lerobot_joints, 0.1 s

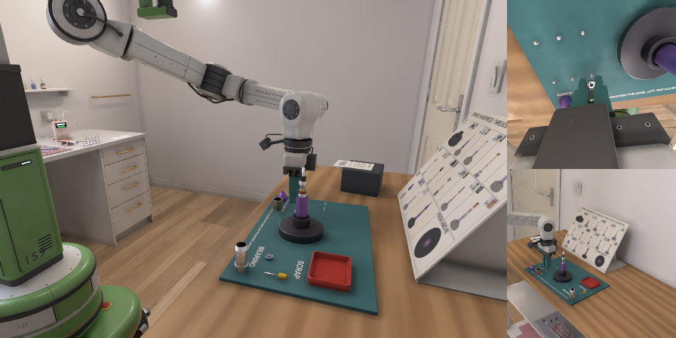R joints -55 67 92 76 -68 -82 -23, 844 105 51, 0 0 -100, 0 -100 0, 13. Torso joints 481. Base. Camera 965 -584 340, -31 90 -29, 95 32 0
{"j1.pos": -55.1, "j2.pos": 66.5, "j3.pos": 92.2, "j4.pos": 75.6, "j5.pos": -67.8, "j6.pos": -82.3, "j7.pos": -22.6, "grip.pos": 14, "t1.pos": 480.5, "forward.pos": 0.0, "left.pos": 0.0, "turn_left.pos": 0.0}

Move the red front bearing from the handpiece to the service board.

{"j1.pos": -54.8, "j2.pos": 65.1, "j3.pos": 92.6, "j4.pos": 74.0, "j5.pos": -66.6, "j6.pos": -80.9, "j7.pos": -21.8, "grip.pos": 10, "t1.pos": 480.6, "forward.pos": 0.0, "left.pos": 0.0, "turn_left.pos": 0.0}
